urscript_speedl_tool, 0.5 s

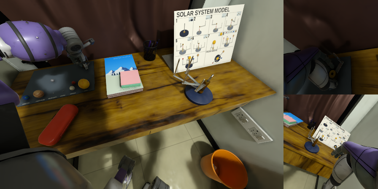R 431 218 2, -2 97 26, -9 -26 96, 96, tips 15 -12 123, 21 106 124, 4 106 125, -13 107 122. L -358 395 493, 0 100 0, 75 0 -66, 34, tips 15 -23 124, 24 -71 126, 7 -71 126, -10 -40 66. Base. Head 30 55. Camera 418, 0 82 57, 100 0 0

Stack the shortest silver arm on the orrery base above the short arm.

speedl(in_tool([0.000, 0.000, 0.000, 0.00, 0.00, 0.00]), a=5) # right
rq_move(0) # right
set_thumb([0.000, 0.000, 0.000]) # right
set_index([0.000, 0.000, 0.000]) # right
set_middle([0.000, 0.000, 0.000]) # right
set_ring([0.000, 0.000, 0.000]) # right
speedl(in_tool([0.005, 0.003, 0.000, 0.00, 0.00, 0.39]), a=5) # left
rq_move(166) # left
set_thumb([0.000, 0.000, 0.000]) # left
set_index([0.000, 0.000, 0.000]) # left
set_middle([0.000, 0.000, 0.000]) # left
set_ring([0.000, 0.000, 0.000]) # left
set_base([0.000, 0.000, 0.000])
set_head([0.00, 0.00])
